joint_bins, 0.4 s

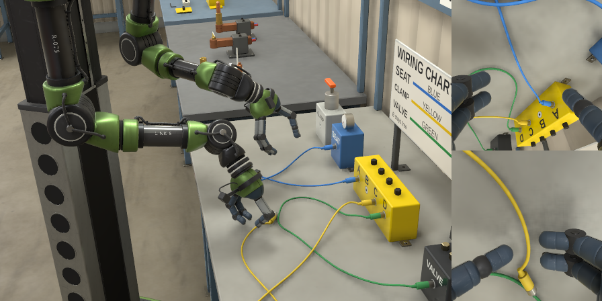R joints -32 -8 89 -39 -57 -110, 434 -73 23, 8 3 -100, -93 37 -6, 24, tips 0 -21 130, 12 19 130, -12 20 130. L joints -22 -23 113 -54 -62 -80, 438 182 132, 47 -5 -88, 53 82 24, 75, tips 0 47 146, 12 -46 147, -12 -45 147. Torso joints 827. Base. Camera 872 -1230 849, -35 82 -45, 93 37 -5

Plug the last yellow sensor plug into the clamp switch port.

129 136 111 130 127 127 48 128 128 128 128 128 128 128 128 128 128 128 128 128 128 128 152 128 128 128 128 128 128 128 128 128 128 128 128 128
